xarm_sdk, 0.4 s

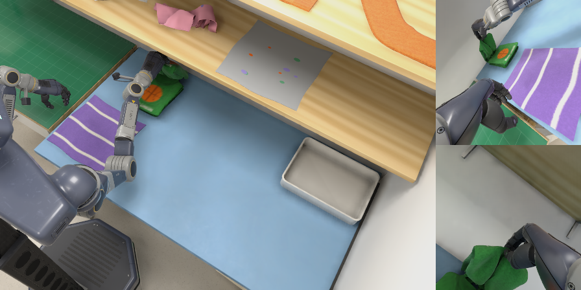R 773 21 971, 73 8 -67, 67 8 74, 0, tips 14 47 121, 17 60 126, 3 56 125, -13 51 121, -28 52 109. L 411 262 908, 0 0 -100, -82 57 0, 37, tips 14 -21 124, 21 -73 125, 4 -73 125, -13 -73 122, -28 -76 109. Base. Camera -144 -703 2224, 47 21 -86, 50 -87 6
right.set_servo_cartesian([772.9, 21.2, 970.9, 132.3, 0.1, 96.6])
right.set_gripper_position(0)
right.move_thumb(14.5, 47.4, 120.8)
right.move_index(17.4, 59.7, 126.2)
right.move_middle(3.0, 56.2, 125.2)
right.move_ring(-12.9, 50.6, 121.4)
right.move_little(-28.1, 52.3, 109.0)
left.set_servo_cartesian([411.1, 261.8, 907.6, -179.9, 0.3, -124.5])
left.set_gripper_position(325)
left.move_thumb(14.4, -21.0, 124.3)
left.move_index(21.0, -72.7, 125.0)
left.move_middle(4.1, -72.7, 124.9)
left.move_ring(-12.6, -73.2, 121.8)
left.move_little(-28.0, -75.5, 109.4)
base.move(0.0, 0.0, 0.0)

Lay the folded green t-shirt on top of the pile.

right.set_servo_cartesian([752.8, 21.7, 953.7, 132.8, 0.0, 96.6])
right.move_thumb(19.6, 72.6, 105.8)
right.move_index(19.8, 35.7, 116.2)
right.move_middle(4.3, 46.5, 120.3)
right.move_ring(-12.9, 51.1, 121.4)
right.move_little(-27.9, 53.0, 109.0)
left.set_servo_cartesian([411.1, 261.6, 907.6, -179.9, 0.4, -124.5])
left.move_thumb(14.5, -20.7, 124.4)
left.move_ring(-12.6, -73.6, 121.8)
left.move_little(-27.9, -75.7, 109.4)
base.move(0.1, -0.2, 0.0)
